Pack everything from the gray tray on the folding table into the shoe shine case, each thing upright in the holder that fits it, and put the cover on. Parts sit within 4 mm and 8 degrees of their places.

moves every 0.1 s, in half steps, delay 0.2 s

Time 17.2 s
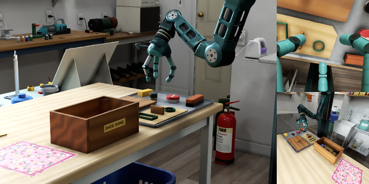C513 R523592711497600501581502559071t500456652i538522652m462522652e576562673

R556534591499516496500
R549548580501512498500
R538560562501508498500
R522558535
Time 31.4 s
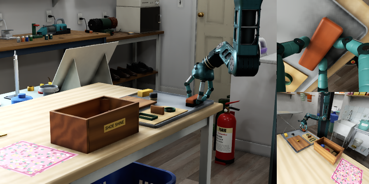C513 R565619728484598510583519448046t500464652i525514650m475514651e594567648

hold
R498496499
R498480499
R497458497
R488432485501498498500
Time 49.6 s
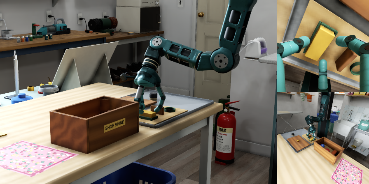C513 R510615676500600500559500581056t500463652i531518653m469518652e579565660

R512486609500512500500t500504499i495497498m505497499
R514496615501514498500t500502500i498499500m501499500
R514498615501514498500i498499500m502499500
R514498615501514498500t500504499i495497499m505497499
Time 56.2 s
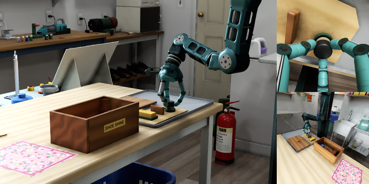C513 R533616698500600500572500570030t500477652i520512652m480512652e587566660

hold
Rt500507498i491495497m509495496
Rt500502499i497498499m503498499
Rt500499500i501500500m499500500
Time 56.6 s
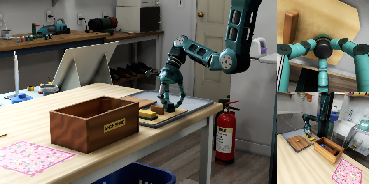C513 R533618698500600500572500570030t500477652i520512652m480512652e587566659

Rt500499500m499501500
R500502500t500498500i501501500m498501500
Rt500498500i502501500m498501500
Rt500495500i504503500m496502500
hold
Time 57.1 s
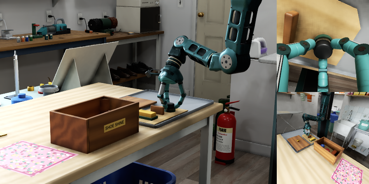C513 R533618698500600500572500570034t500475652i522513652m478513652e587566659

Rm497502500
Rt500498500
R500496500
R500480500
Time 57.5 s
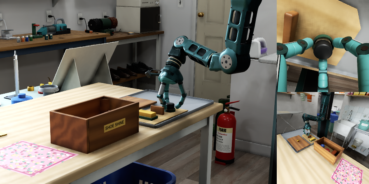C513 R533618698500600500572500570043t500470652i526515652m474515652e587566659

R496462499500498500500
R485446489497492501500
R468440475494484504500t500502500i498499500m502499500
R450460460492478506500t500505500i496498500m504498500
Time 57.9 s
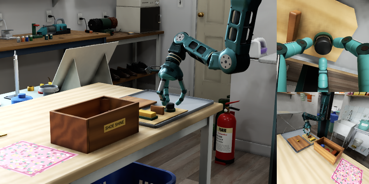C513 R533613698500600500571500570044t500469652i526515652m473515652e587566660

R438488452492476506500t500501500i499500500m501500500
R453514463494482504500t500504499i495497498m505497498
R479524482t500502500i499499500m502499500
R497520495t500503499i497498499m503498499
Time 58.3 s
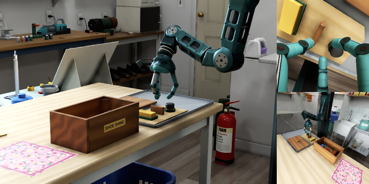C513 R523606690497600495560506580039t500472652i524514652m476514652e583565662

Rt500505498i494496498m506496498
Rt500500501i501500501m500500501
Rt500501500i498499500m502499500
R497502501t500497502i504502502m497502502
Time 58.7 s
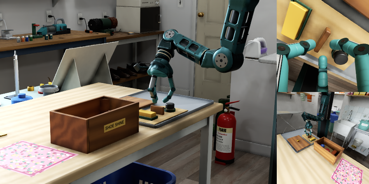C513 R522610688496600495558507581028t500477651i519511651m481511651e582565662

R498512499
R500524500
R502532501
R502536501t500504500i497499500m502499500
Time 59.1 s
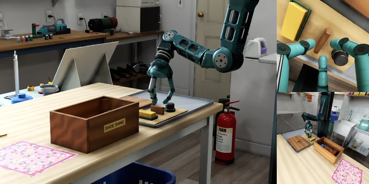C513 R521611688496600495558507581034t500474653i522513652m479512652e582565662

R500530500t500504498i495497498m505497498
R500522500t500512496i486492494m514492494
R498512499t500502499i498499499m502499499
Rt500507498i492496497m507496497
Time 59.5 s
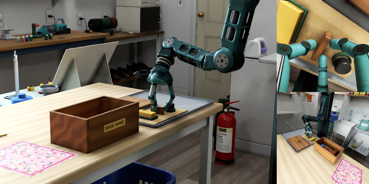C513 R521618689496600495558507581027t500478652i519511652m481511652e583565662

Rt500496502i506503503m494503503
Rt500496502i503502503
Ri501500503
hold
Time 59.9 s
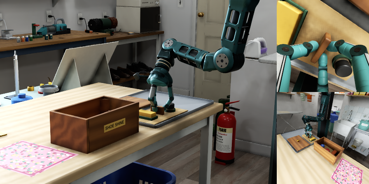C513 R521619688496600495558507581020t500480652i515509651m485509651e583565662

Ri496497500
Ri495497500
Ri495497500
Ri495497500
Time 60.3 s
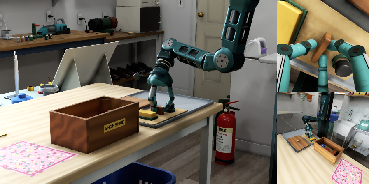C513 R521619688496600495558507581024t500477653i514508653m481511652e583565662

Ri494497499
R500500500t500505498i493496496m506497498
Rt500517492i481489486m519489489
Rt500526486i472484475m530483479
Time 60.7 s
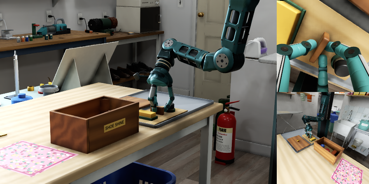C513 R521619688496600495558507581020t500477653i509505653m481511652e583565661

Rt500528483i471483473m528484478
Rt500528484i472484475m521488484
Rt500528483
hold
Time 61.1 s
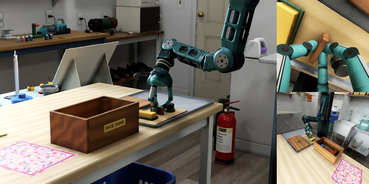C513 R521619688496600495558507581005t500480652i505503650m494503646e583566661

hold
R500478500i471483474
R497454503
R481428513t500528484
R462412525i471483473
R444408529
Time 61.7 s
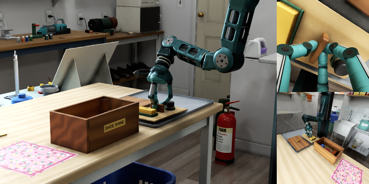C513 R521615689496600495558507581005t500480651i505503650m494503646e582565662

R433412524
R430416495
R436424459
R448446423
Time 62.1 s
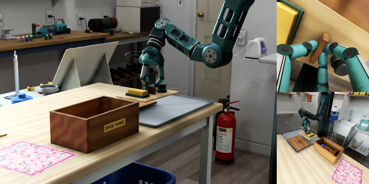C513 R511597694496600495558507581005t500480651i505503650m494503646e572562670

R461470398
R471490387
R473496385
R470500389
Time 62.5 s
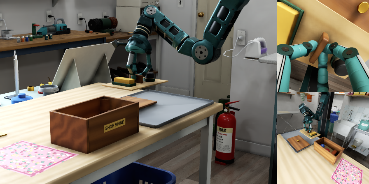C513 R500586680496600495558506581005t500480651i505503650m494503646e563559669

R463500390
R451500395
R439498399
R429496404
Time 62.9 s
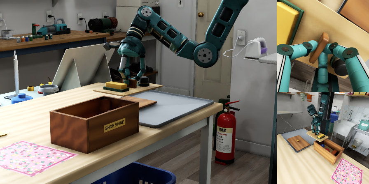C513 R493586657496600495558506581005t500480651i505503650m494503646e562560660

R428498408
R428498412
R434498421
R445496437
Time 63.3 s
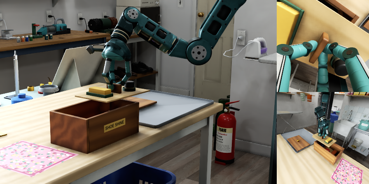C513 R480586637496600495558506581005t500480651i505503650m494503646e552556653

R462496457
R482498479
hold
R501498503
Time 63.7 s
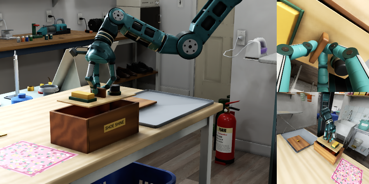C513 R469586623497600495558506581004t500480651i505503650m494503646e543550647

hold
hold
hold
R497498501503502497500
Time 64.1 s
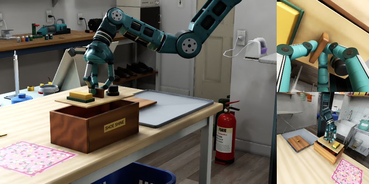C513 R468586623496600495558506581005t500480651i505503650m494503646e543550646

R497500501508504496500
R500504500513502500500
R503510499515500505500
R503512497515500507500
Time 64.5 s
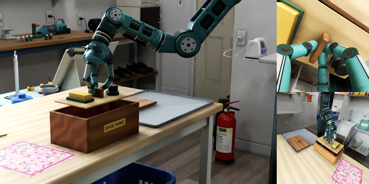C513 R467586623497600497560504580004t500480651i505503650m494503646e542549646

R503512497511500506500
R501510498
R500510500
R501510498
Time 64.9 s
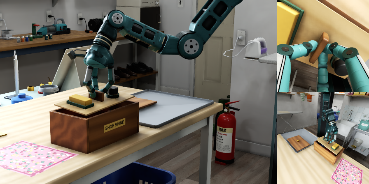C513 R468588623494600507560498580004t500480651i505503650m494503646e544550643

R502510494
R502510494
R501512498498500499500t500527485
R499516502494500498500
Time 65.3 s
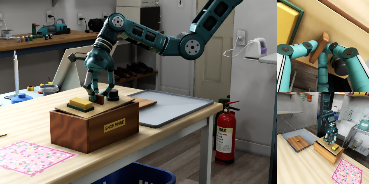C513 R468591622494600508560498580004t500480651i505503650m494503646e545551643

R498518506491500497500
R498526506489500496500
R497532508489500494500
R499538504491500495500
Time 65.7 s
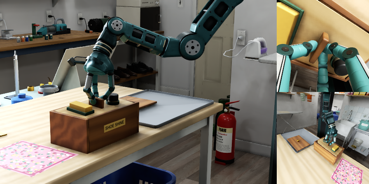C513 R468594622495600504559499580004t500480651i505503650m494503646e545551644

R499538502
R500532500
R502522501
hold
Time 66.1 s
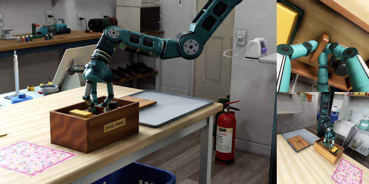C513 R467602623498600498560502580004t500480651i505503650m494503646e544551646

hold
R500500500
hold
hold
Rt500521489i477487481m516491488
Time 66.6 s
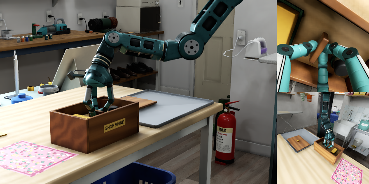C513 R468605623498600499560502580004t500480651i505503650m494503646e545551646

Rt500507497i492495495m506497497
Rt500499500i501500500m499500500
Rt500499500
Rt500499500i501501500m498501500
Rt500499500i501501500m498501500
Rt500495500i506503500m495503502
Rt500494500i514508501m491505504
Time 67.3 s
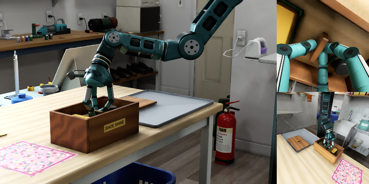C513 R468605623498600498560502580010t500477652i507504651m492505647e545551646

Ri514508501m490506504
Rt500499500m492505503
R500498500t500503500m494503502
R500482500i501501501
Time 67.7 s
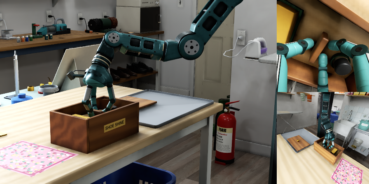C513 R468605623498600498560502580030t500472652i519511652m483510650e545551646

R499462502m498501501
R501438509
R505430523t500497500i503502500m496502501
R511450554t500495501i504503500m495503501
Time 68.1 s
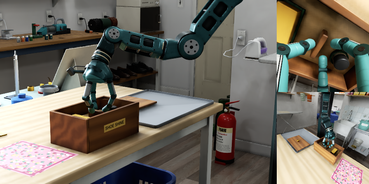C513 R468600623498600498560502580033t500475652i522513653m479512652e544551646

R517478586t500496500
R521498606
R522500609
R523500607501500498500
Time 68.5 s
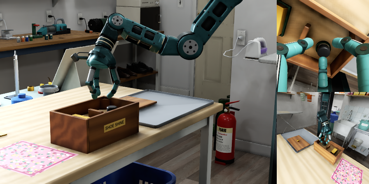C513 R470591636498600498560503580042t500470652i525515653m475514653e545552650

R522500604
R522502604
R521502606
R523500607501498498500
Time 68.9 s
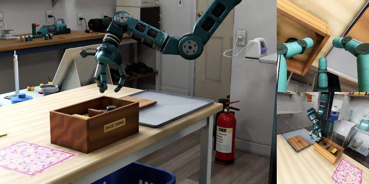C513 R475591658498600498560502580043t500470652i526515653m474515653e548553660

R521500606
R520500608503500499500
R521500606503500499500
R523498607
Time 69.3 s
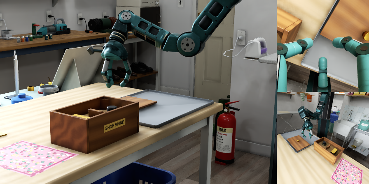C513 R479592679499600498559502581043t500470652i526515653m474515653e549552669

R522502604
R521518600503500499500
R519538589
R512562559
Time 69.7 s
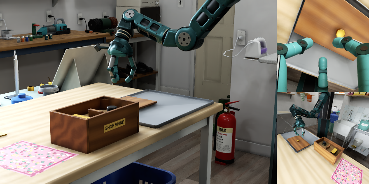C513 R484592701499600499559501581043t500470652i526515653m474515653e549549680

R505578529
R501570509
R501548503
R500524500
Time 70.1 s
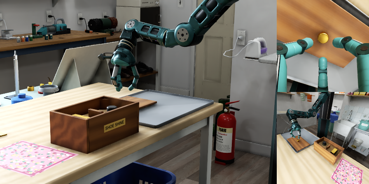C513 R486605712500600499559501581043t500470652i526515653m474515653e549546686

hold
hold
hold
R501516498
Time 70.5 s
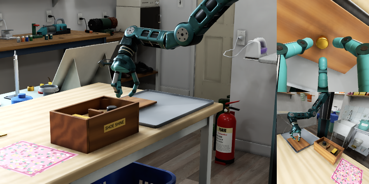C513 R486610712500600500559500581043t500470652i526515653m474515653e549545687

R501532498t500502501i497498500m503498500
R501536498t500502500i496498499m504498499
R500528500t500508498i489494496m511494496
R500516500t500502499i498499499m502499499
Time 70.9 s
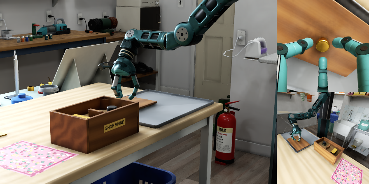C513 R486614712500600500559500581040t500471653i525514653m476514653e548545687

R500506500t500507498i493496497m507496497
Rt500498501i504502502m496502502
Rt500500501i501501502m499501502
Rt500500501i500500501m500500501
Rt500508497i489494495m511494495
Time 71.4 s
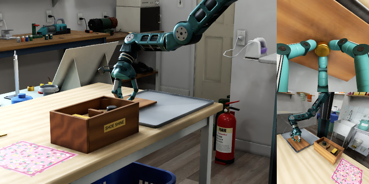C513 R486617712500600500559500581029t500476652i520511651m481511651e548544687

Rt500515494i481489490m519489490
Rt500499501i501501501m499501501
Rt500504499i494497498m506497498
Rt500511495i486492493m514492493
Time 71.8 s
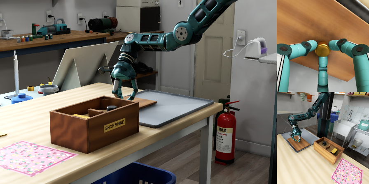C513 R486617712500600500559500581024t500479651i518510651m483510651e548544687

Rt500516492i480488488m520489488
Rt500515493m519489489
Ri481489489
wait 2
R500480500
R498456499
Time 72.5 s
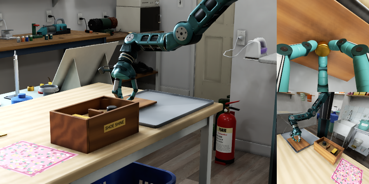C513 R486617712500600500559500581023t500479651i517510651m484509651e548544687

R497424495
R498404482
R494398462
R488406441
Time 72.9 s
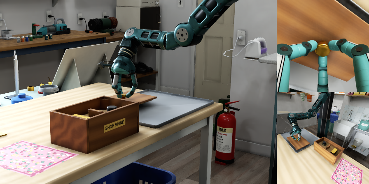C513 R486611712500600500559500581023t500479651i517510651m484509651e549546686

R483426418503500499500
R478446404
R477472393
R478486389499500502500
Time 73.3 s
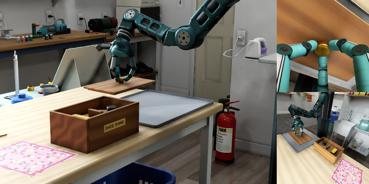C513 R484590701500600501559500581023t500479651i517510651m484509651e549548680

R479494387
R479496387501500503500
R478498389
R478498389
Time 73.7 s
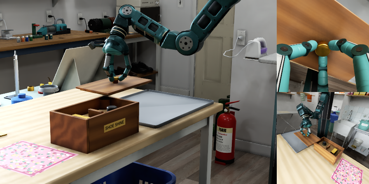C513 R479587678499600502559499581023t500479651i517510651m484509651e548551669

R476496389
R476496389502500501500
R476498389
R478496389
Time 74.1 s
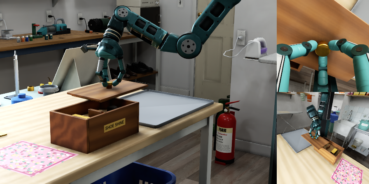C513 R474587656499600503559499581023t500479651i517510651m484509651e547552659

R479498394499500502500
R481496401
R485496425
R490496448
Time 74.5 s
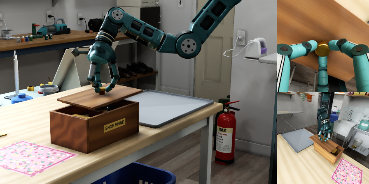C513 R470587633499600504559498581023t500479651i517510651m484509651e543550649

R496498475
hold
hold
R501496503
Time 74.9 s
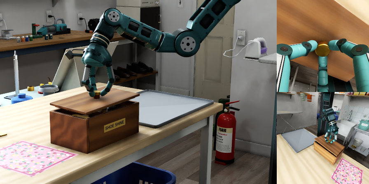C513 R467587621498600504559498581023t500479651i517510651m484509651e541548643

hold
hold
R498502499502498501500
R499508497502496501500
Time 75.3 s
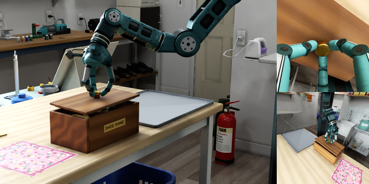C513 R467587621498600503559498581023t500479651i517510651m484509651e541548643

R499510497
R501508498
R501504498
R502504494
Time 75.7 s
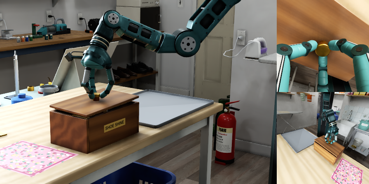C513 R467589621498600504558498582023t500479651i517510651m484509651e541548643

R501504496498500499500
R500504500496500499500
R499504504494500498500
R499504504494500498500
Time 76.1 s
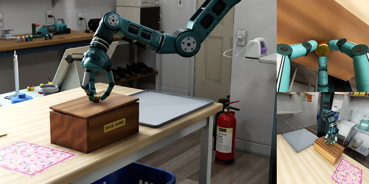C513 R467590620499600504558498582023t500480651i517510651m484509651e541548643

R499504504
R499504502498500499500m519491489
Rm519491489
R502498501m519491489
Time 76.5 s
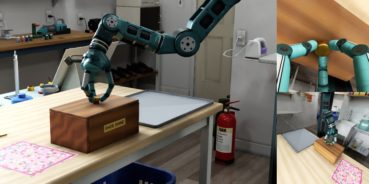C513 R467592621500600500558500582023t500479651i517510651m484509651e541548644

Rt500514494m519491490
Rm519491490
R502500501t500510495i485492492m514493492
Rt500504499i495497498m505498498
Rt500499500i501500500m499500500
R500502500t500499500
R500502500t500498500i501501500m499501500
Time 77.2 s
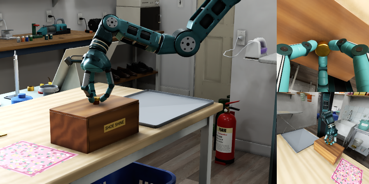C513 R467592621500600500558500582024t500479652i518510651m483510651e541548644

Rt500498500i502501500m498501500
Rt500496500i503502500m497502500
hold
Ri503502500m496502500
Rt500498501i503502501m496502501
